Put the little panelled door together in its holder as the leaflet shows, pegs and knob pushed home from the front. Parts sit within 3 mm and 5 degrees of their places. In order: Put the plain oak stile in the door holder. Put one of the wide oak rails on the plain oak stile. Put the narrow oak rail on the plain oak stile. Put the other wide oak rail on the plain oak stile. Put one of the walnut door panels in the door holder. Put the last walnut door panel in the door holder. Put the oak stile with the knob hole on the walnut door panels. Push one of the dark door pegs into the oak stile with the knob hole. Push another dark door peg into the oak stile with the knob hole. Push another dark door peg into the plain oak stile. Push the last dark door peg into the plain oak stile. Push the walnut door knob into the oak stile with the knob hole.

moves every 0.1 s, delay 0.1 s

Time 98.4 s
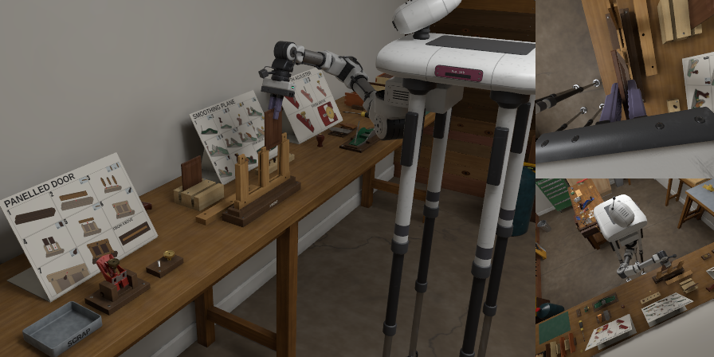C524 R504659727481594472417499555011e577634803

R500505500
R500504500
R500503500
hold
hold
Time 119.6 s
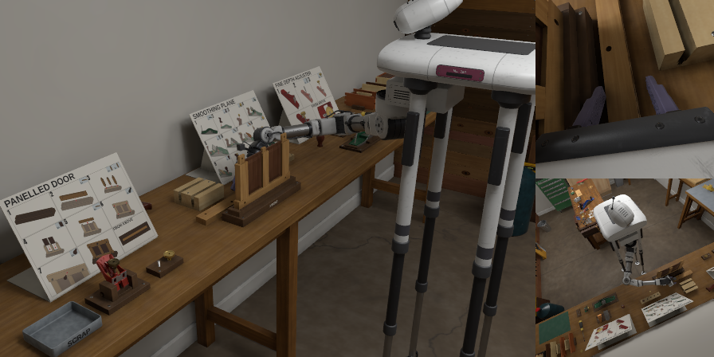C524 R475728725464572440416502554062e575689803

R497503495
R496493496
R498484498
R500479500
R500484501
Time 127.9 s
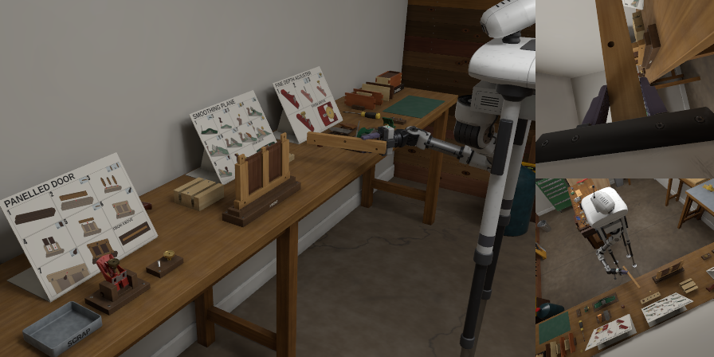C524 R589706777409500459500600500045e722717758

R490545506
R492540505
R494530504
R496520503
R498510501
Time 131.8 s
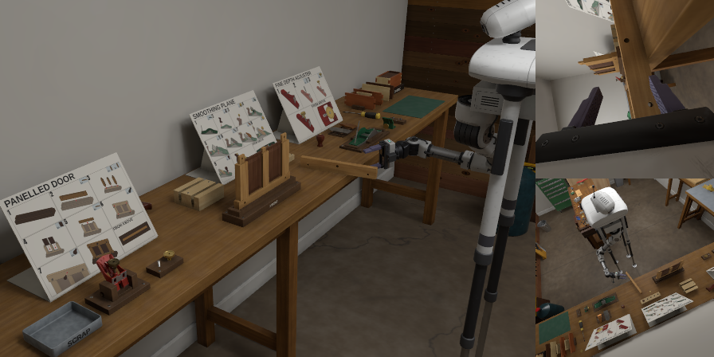C524 R595718786410519461511597521072e725711761

R491471502527499487500
R489474503528499487500e502438533
R485479503528499487500e494435532
R480484504528499486500e486429532
R475489504528499486500e474427531
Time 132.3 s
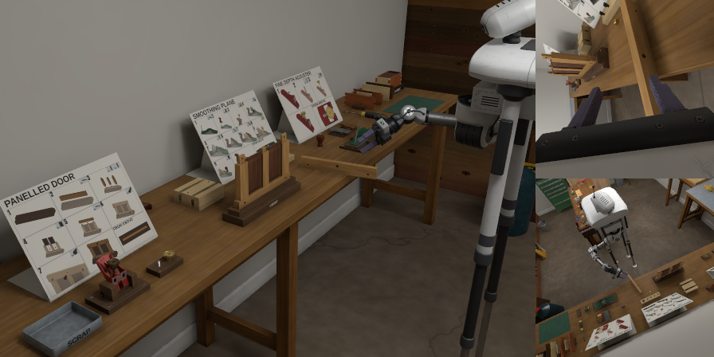C524 R588706787420556480530568567072e723675779

R472494504528500487500e463430527
R470498504527500487500
R469500505527499487500
R468502505525499488500
R469500505521500490500
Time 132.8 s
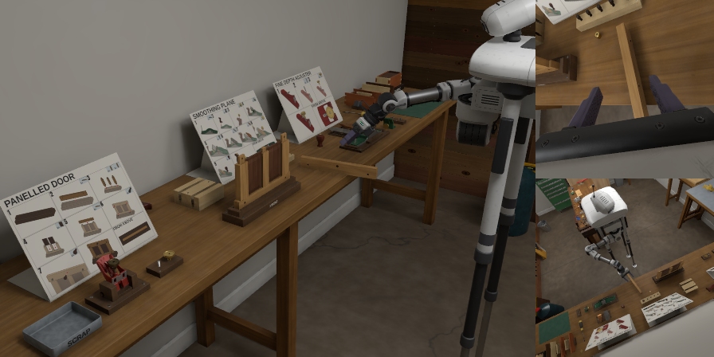C524 R571705789435575512539518590072e698644791

R475499503516501493500
R482499502510501495500
R490500501505500498500
hold
hold
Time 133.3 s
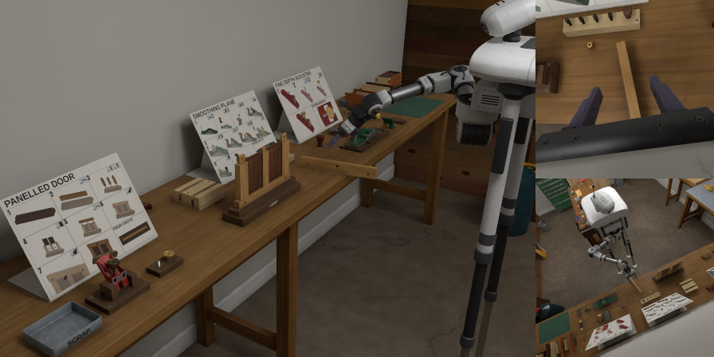C524 R563705789441576526540500592072e684640793

hold
R500500500
R500502500500500500483
R502510500
R504519499500499499500
R506527498
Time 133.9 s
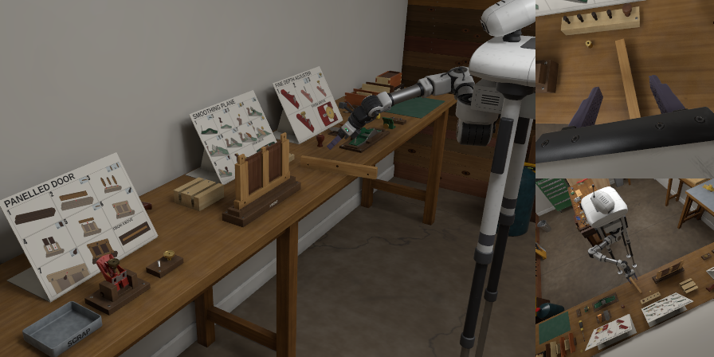C524 R564709789441576525539500592061e685643793

R507530498500499500500
R506529498500499500500
R505526498
R505521498
R504517499e502508501
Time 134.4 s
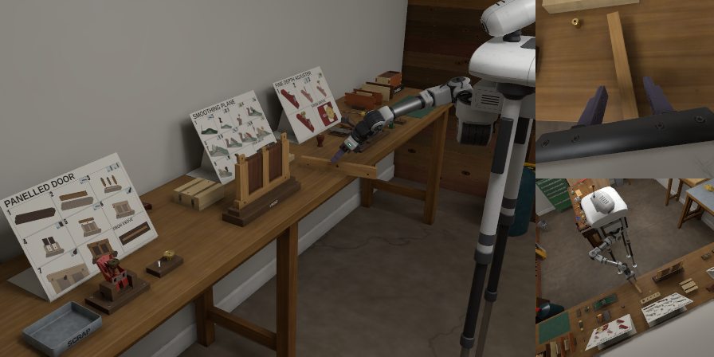C524 R567723788440577524538500593055e686653795

R504515499
R503513499
R502509499
hold
hold
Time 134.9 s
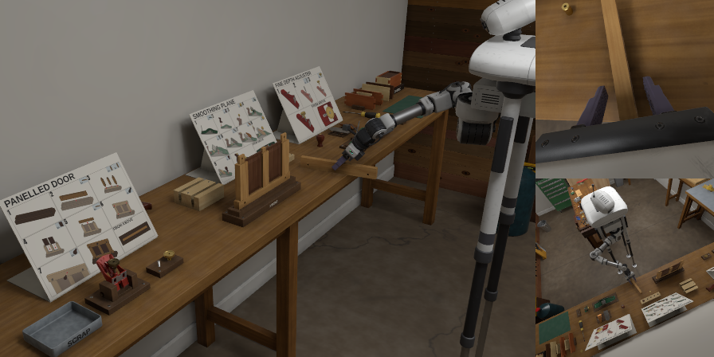C524 R568728787440577524538500592055e687656795

R500499500500500500460
R500499501500500500460
R500500501500500500460
R500500500500500500460
R500500500500500500466
R500500500
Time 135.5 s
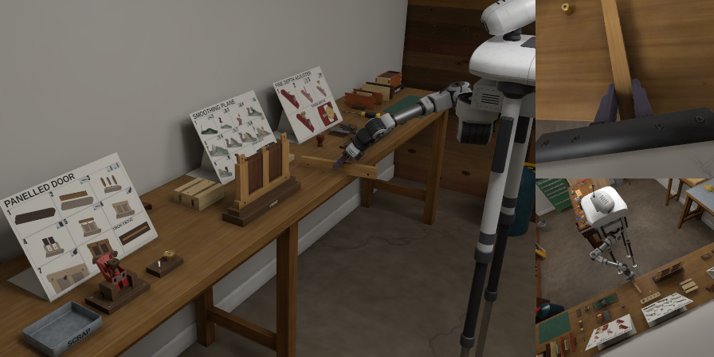C524 R568728787440577524538500592022e687656795

hold
R500493500
R499482499
R499474494500499500500
R499473487500498500500
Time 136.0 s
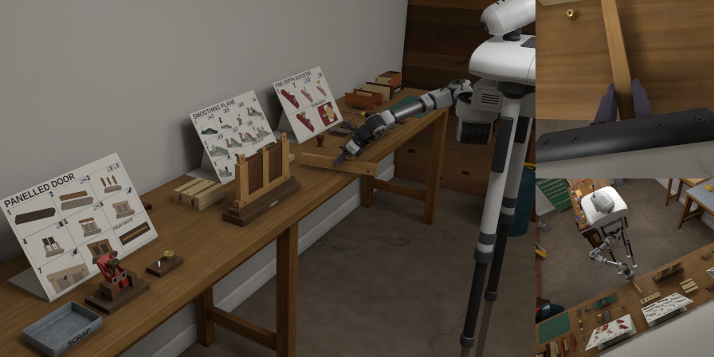C524 R568722787441577524538500593022e687652795

R498474477500496500500e497478497
R497477467500493500500
R497478456500489500500
R496476449500486500500
R496476445500484500500e490481498
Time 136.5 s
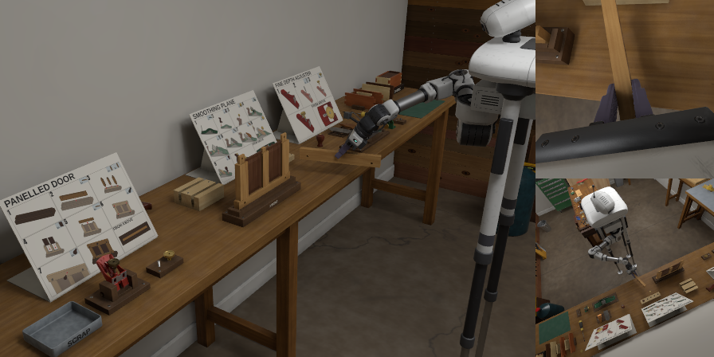C524 R567709767438577515522500597022e685642793

R495476444499482500500e488479497
R491474445499480500500e484480497
R487473446499479500500e478481496
R481473448500479501500e472486497
R475472451500478501500e465506502
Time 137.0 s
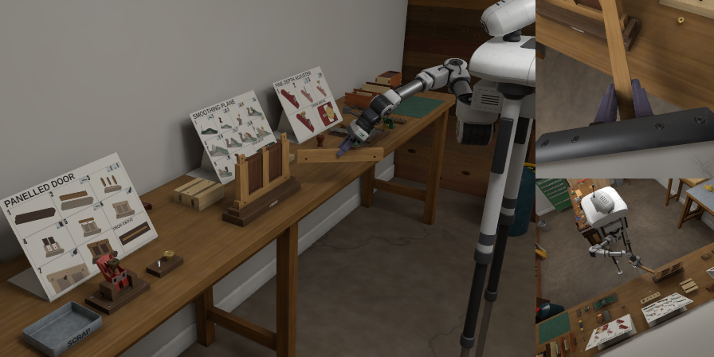C524 R562696738437577491486500599022e674632791

R468472457499477500500e459514503
R462473463499477500500
R457474469499478501500
R455475474499479501500
R452476479500480501500
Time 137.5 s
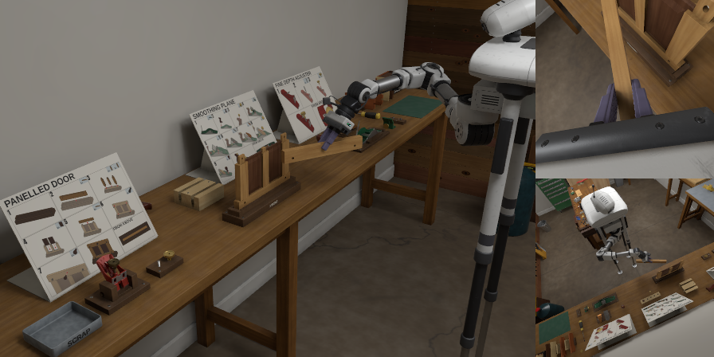C524 R542681718446577465447501584022e648638790

R451477482500480501500
R450477484500481501500
R450477485500483501500
R453479486500486501500
R458481488500489501500
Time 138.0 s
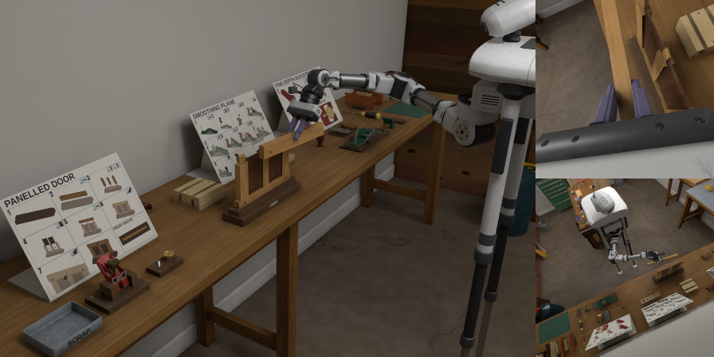C524 R515670709461577449421501562022e618644776

R466484491500493501500
R476488494500496501500
R486493497500498501500
R494496499
hold
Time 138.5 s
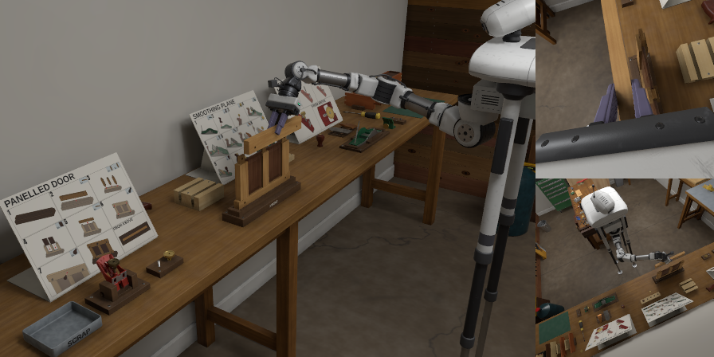C524 R504665706465577446416501555022e607643766

hold
R499500501
R493502506
R487505512
R483506515500499501500
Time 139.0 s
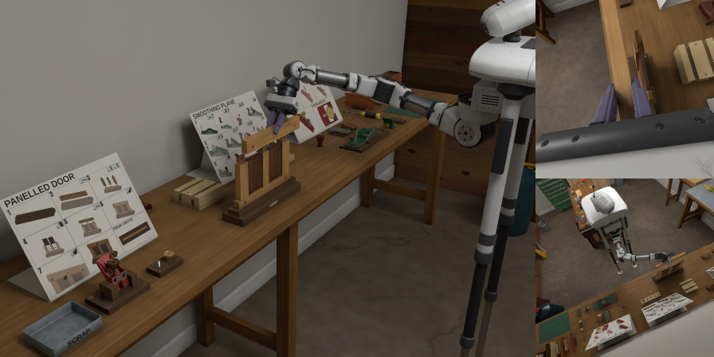C524 R501666708465577446416500555022e605644764

R483506515
R487507511
R492507507
R496504503
hold
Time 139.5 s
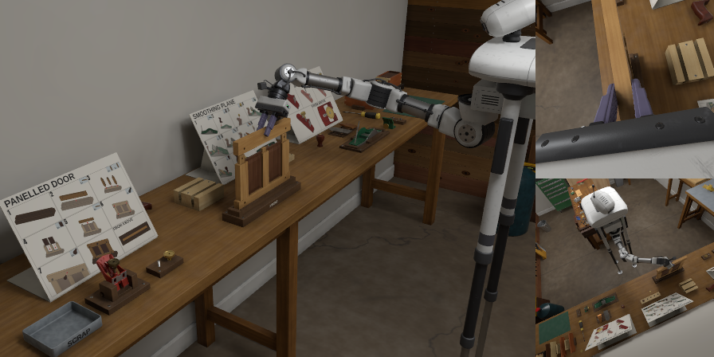C524 R494670713465576446416500554022e602646760

hold
hold
R500501500
R500503500500501500500
R500504500
R500504501
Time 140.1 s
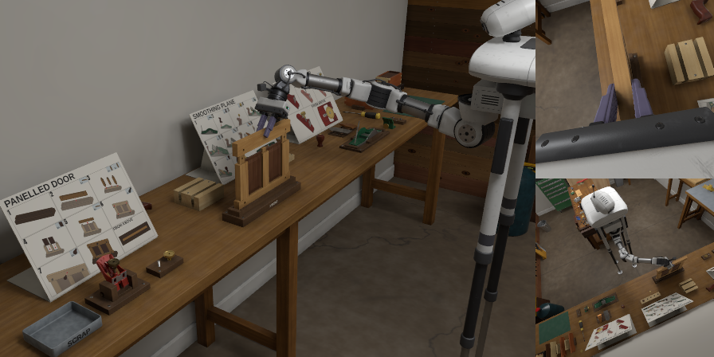C524 R494671713464577446416500555022e602647760

R500504500
R500505500
R500505500
R500505500
R500504500
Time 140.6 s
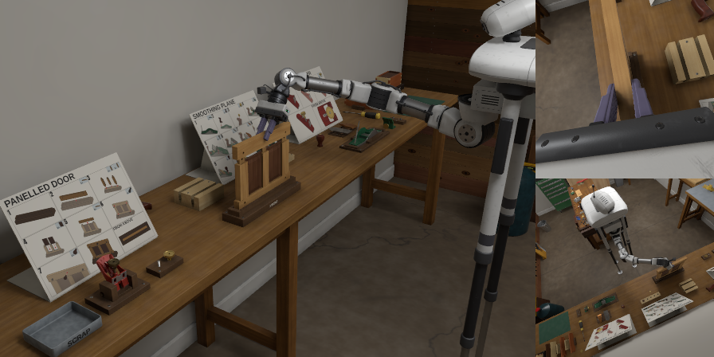C524 R494674713465577446416500555022e602648761

R500504500
R500505500
R500505501
R500505501
R500504500
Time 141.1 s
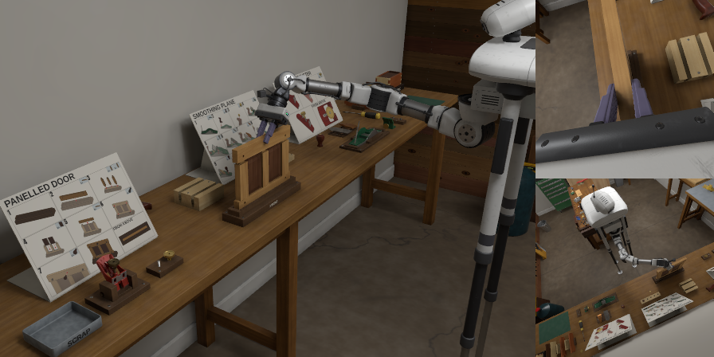C524 R494677713464576446416500555022e602650761

R500504500
R500505500
R501505500
R500505499
hold
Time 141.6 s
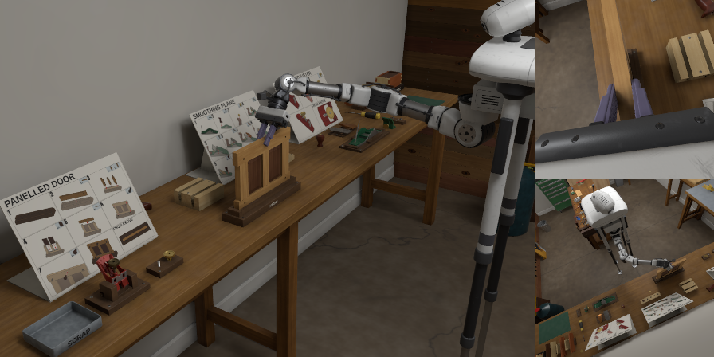C524 R494678713464577446416500555022e602651762

R500500500
hold
hold
R500500500
hold
hold
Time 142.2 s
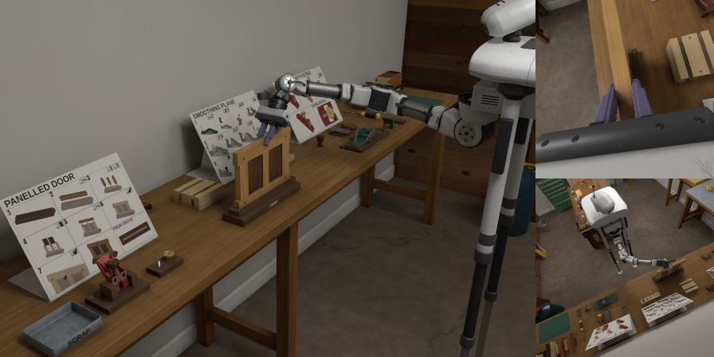C524 R494678713464577446416500555022e602651762

R500500500500500500523
hold
hold
hold
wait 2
R500495500
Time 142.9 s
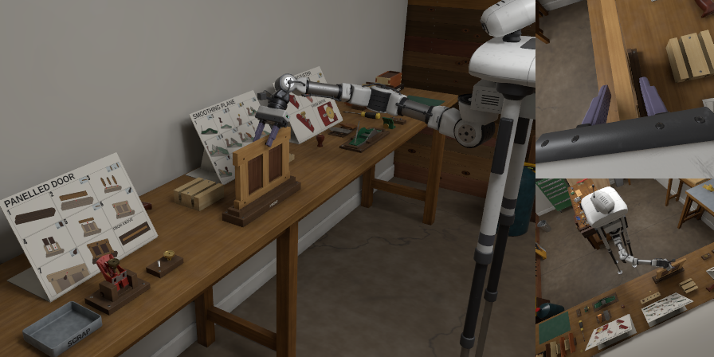C524 R494678713464577446416500555045e602651762

R500484500
R500477504
R501475511500501500500
R501481523500503500500
R502489536499506500500
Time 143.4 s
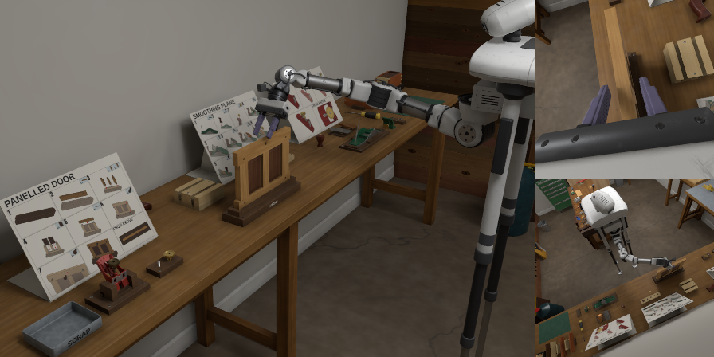C524 R494669716464577447417500556045e603646761

R502497546499509500500
R502502554499511500500
R502508556499513500500
R502516554500515500500
R502525550500515500500
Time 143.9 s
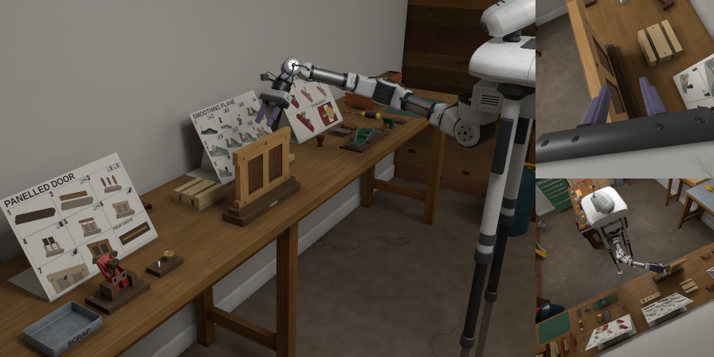C524 R495669743454576454430501571045e611647770

R502533546500516500500
R501540543500516500500
R501543539500515501500
R501544537500515501500
R502544537500514501500
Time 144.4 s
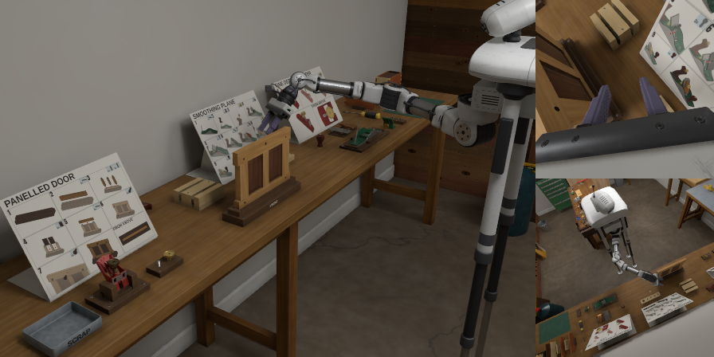C524 R495689766442575468453501588045e620657779

R502541535500512501500
R502537531500510500500
R501530525501507500500
R501522518501504501500
R501514511
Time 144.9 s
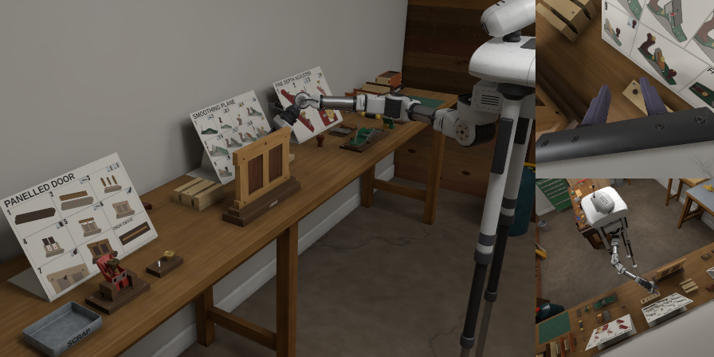C524 R495709783436575480470500595045e623665781

R500505505500501500500
hold
hold
hold
R498509499500500500487
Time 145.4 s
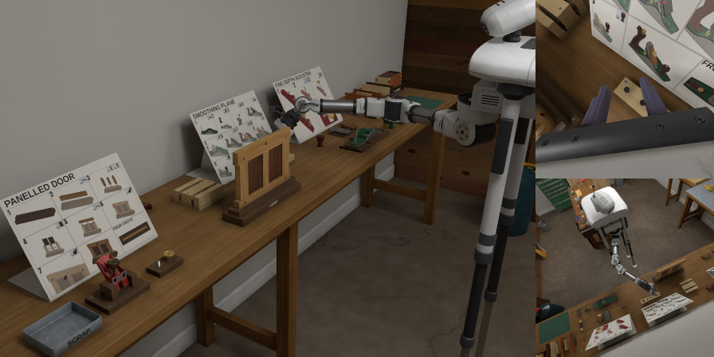C524 R496711784436574480471500596045e622666781

R496517497
R495522496
R495521497
R496520497
R496517498501500500500
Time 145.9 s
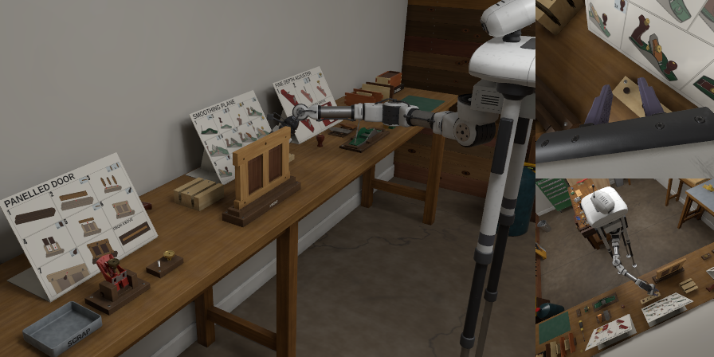C524 R493720783436574480471500596032e620671778

R496514499
R497513499
R498508499
hold
hold
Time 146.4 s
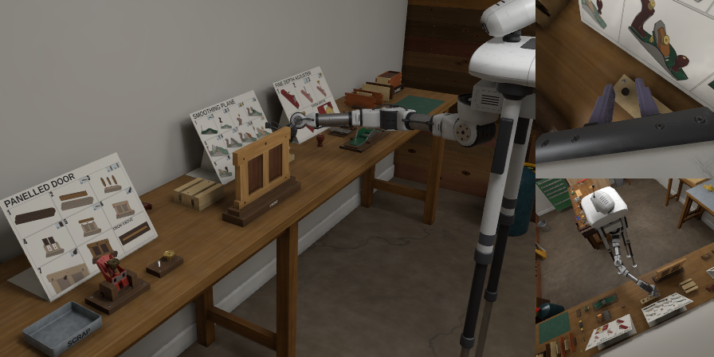C524 R492727782436574481471500596032e618674777

hold
R500500500500500500468
hold
hold
hold
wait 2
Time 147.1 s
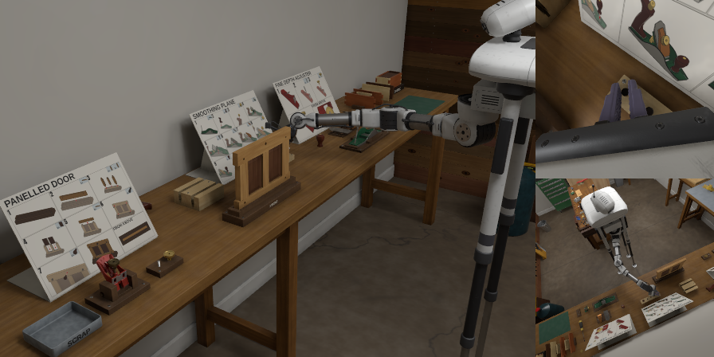C524 R492727782436574481471500596011e618674777

R500494500
R500483500
R500473500
R500469500
R500468499501498499500
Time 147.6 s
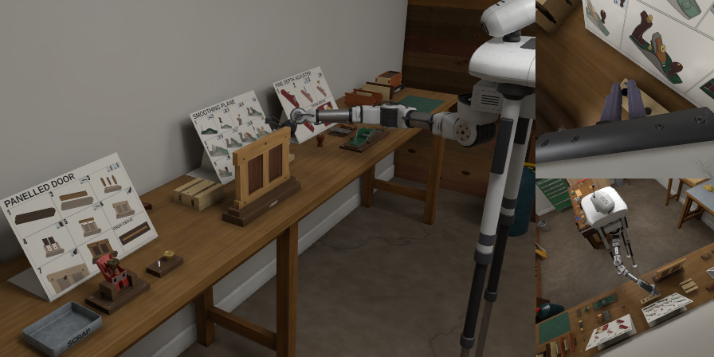C524 R492718782436574481471500596010e619669778

R501466499504495498500
R501460500508492497500
R501453500511489496500
R501447499514485495500
R502443498517482494500
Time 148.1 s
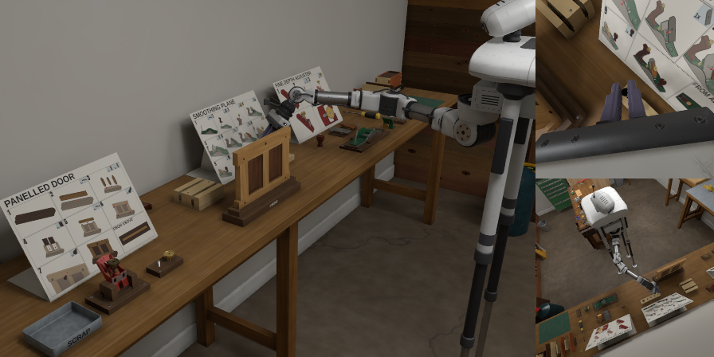C524 R492697783442580483458488590010e614654774

R503443494519481493500
R503445487520479493500
R503453476521478492500
R503464464522478492500
R502476457523478492500
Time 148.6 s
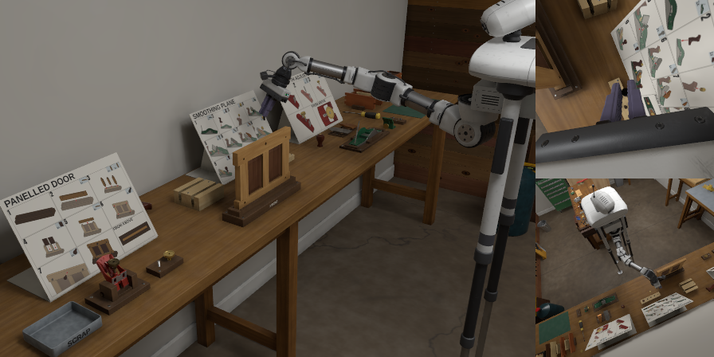C524 R494668775457590496425468558010e605635760

R502486453522477492500
R502494451522477492500
R503499452522478492500
R503500452522478492500
R502500451522477491500e489494479
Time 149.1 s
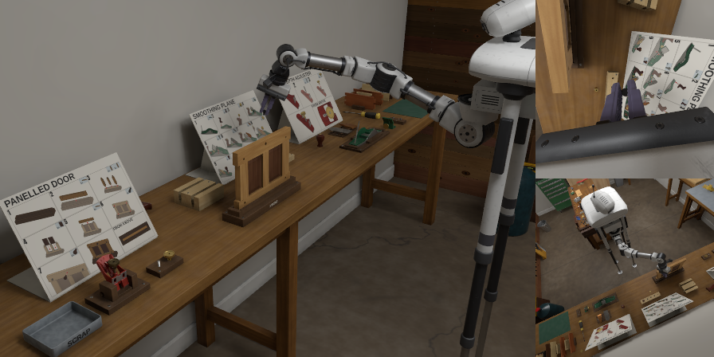C524 R496663750467592519406465506010e603626751

R501499451522477491500e487498477
R501500451522478492500e486502477
R501499450522478492500e487500474
R500498447522478492500
R500498445522478492500
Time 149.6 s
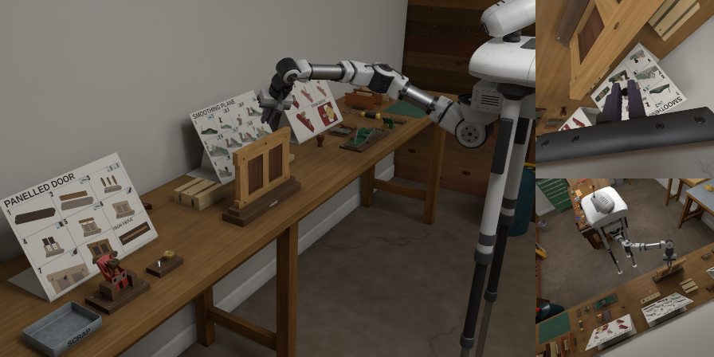C524 R497662722466584543412488455010e596625737

R500499444521478492500
R500504445520479493500
R500514448518481494500
R499526458516484494500
R499536473513487495500
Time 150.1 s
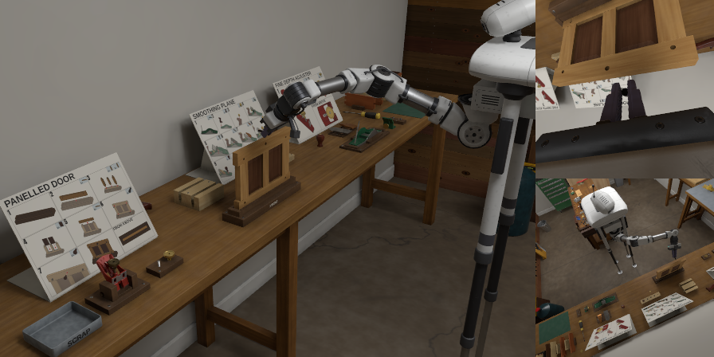C524 R498666693456569557436521426010e590626719

R499536487509490497500
R499529496506493498500
R500518499503496499500
R500508499
hold
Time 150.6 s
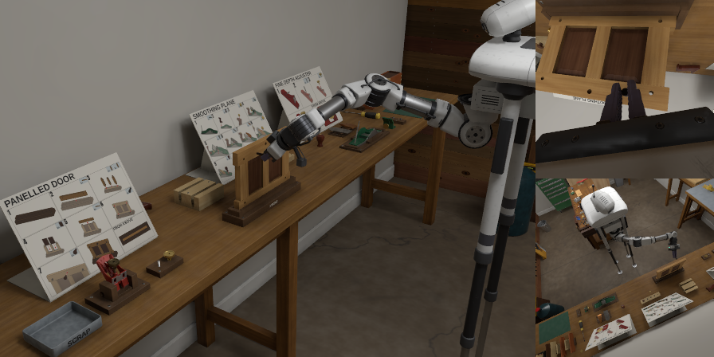C524 R498681688451563560448534421010e588630718

hold
hold
R493501495500500498500
R486503489499500497500
R483505486498500497500
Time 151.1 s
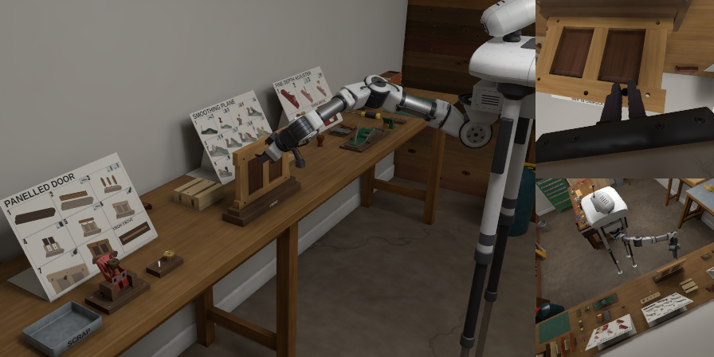C524 R495682685453565559449535421010e587633714

R484504488498500498500
R487502494
R489501500
hold
R498500500
